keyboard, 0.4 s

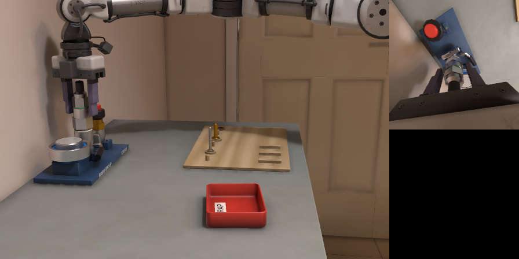R -262 225 1037, 0 100 -1, 91 0 -41, 54. Base. Camera 360, 0 26 97, 100 2 0

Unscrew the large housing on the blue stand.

> x39
